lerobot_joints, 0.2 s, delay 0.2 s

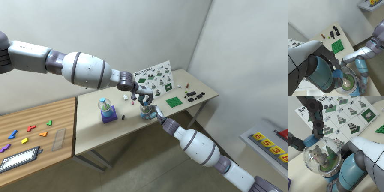R joints 29 37 -48 111 2 -30 107, 618 12 36, 23 83 -50, 96 -26 1, 72, tips 21 9 153, 30 100 154, 6 103 154. L joints 118 39 -125 115 64 -27 34, 614 15 166, 4 -1 -100, -53 84 -3, 23, tips 23 -34 153, 35 -77 155, 9 -77 154. Torso joints 532. Head 3 45. Camera 154 6 691, 71 4 -71, 5 -100 0
{"right_j1.pos": 29.4, "right_j2.pos": 37.5, "right_j3.pos": -48.3, "right_j4.pos": 111.2, "right_j5.pos": 2.5, "right_j6.pos": -29.8, "right_j7.pos": 106.8, "right_grip.pos": 60, "right_thumb_x.pos": 21.0, "right_thumb_y.pos": 9.3, "right_thumb_z.pos": 153.2, "right_index_x.pos": 29.5, "right_index_y.pos": 99.9, "right_index_z.pos": 154.4, "right_middle_x.pos": 6.1, "right_middle_y.pos": 103.1, "right_middle_z.pos": 154.0, "left_j1.pos": 118.1, "left_j2.pos": 38.8, "left_j3.pos": -124.7, "left_j4.pos": 115.2, "left_j5.pos": 63.6, "left_j6.pos": -26.9, "left_j7.pos": 34.2, "left_grip.pos": 19, "left_thumb_x.pos": 22.8, "left_thumb_y.pos": -34.3, "left_thumb_z.pos": 153.1, "left_index_x.pos": 34.9, "left_index_y.pos": -77.2, "left_index_z.pos": 154.8, "left_middle_x.pos": 8.8, "left_middle_y.pos": -77.5, "left_middle_z.pos": 153.8, "t1.pos": 531.8, "pan.pos": 2.9, "tilt.pos": 45.0}

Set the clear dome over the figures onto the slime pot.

{"right_j1.pos": 29.7, "right_j2.pos": 37.4, "right_j3.pos": -48.4, "right_j4.pos": 111.1, "right_j5.pos": 2.7, "right_j6.pos": -30.0, "right_j7.pos": 106.7, "right_grip.pos": 48, "right_thumb_x.pos": 22.2, "right_thumb_y.pos": 35.7, "right_thumb_z.pos": 151.2, "right_index_x.pos": 29.6, "right_index_y.pos": 84.6, "right_index_z.pos": 152.9, "right_middle_x.pos": 6.1, "right_middle_y.pos": 96.1, "right_middle_z.pos": 154.0, "left_j1.pos": 110.7, "left_j2.pos": 39.0, "left_j3.pos": -115.1, "left_j4.pos": 103.4, "left_j5.pos": 119.0, "left_j6.pos": -36.7, "left_j7.pos": -31.8, "left_grip.pos": 6, "left_thumb_x.pos": 26.7, "left_thumb_y.pos": -60.2, "left_thumb_z.pos": 145.0, "left_index_x.pos": 30.9, "left_index_y.pos": -60.2, "left_index_z.pos": 148.8, "left_middle_x.pos": 8.9, "left_middle_y.pos": -68.7, "left_middle_z.pos": 150.7, "t1.pos": 531.3, "pan.pos": 2.9, "tilt.pos": 45.0}
